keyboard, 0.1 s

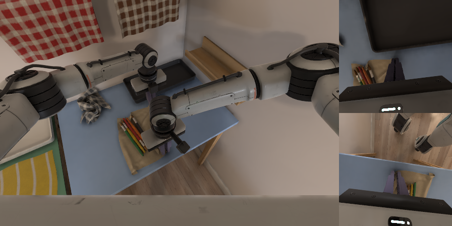R -18 554 205, 0 100 0, -87 0 -50, 10. L -82 553 426, -2 100 2, 86 1 50, 2. Base. Head 0 56. Camera 573, 0 83 56, 100 0 0

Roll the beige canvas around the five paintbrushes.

R> z7 L> z15
